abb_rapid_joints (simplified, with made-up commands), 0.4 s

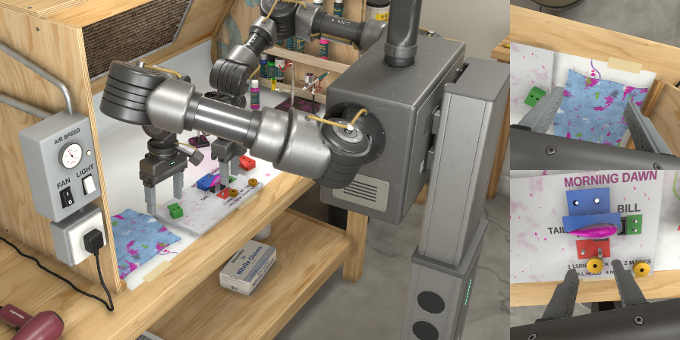R joints 99 0 -115 97 -64 6 3, 477 -20 73, 1 0 -100, 5 -100 0, 44. L joints 111 29 -119 112 -70 9 -16, 492 241 146, 0 8 -100, 11 99 8, 78. Torso joints 721. Base. Camera -316 1232 1025, 42 -73 -53, -87 -49 -1
T_ROB_R: MoveAbsJ [99.2,0.3,-114.8,96.5,-64.4,6.1,2.8], v10, fine, tool0;
T_ROB_R: g_MoveTo 43.8;
T_ROB_L: MoveAbsJ [111.2,28.5,-119.5,111.9,-70.3,9.4,-16.4], v10, fine, tool0;
T_ROB_L: g_MoveTo 78.4;
Set_torso [721.5];
Set_base [0.0,0.0,0.0];

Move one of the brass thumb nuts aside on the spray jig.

T_ROB_R: MoveAbsJ [99.2,0.3,-114.5,98.4,-64.4,5.9,3.3], v30, fine, tool0;
T_ROB_L: MoveAbsJ [111.2,28.5,-119.5,112.0,-70.3,9.3,-16.3], v10, fine, tool0;
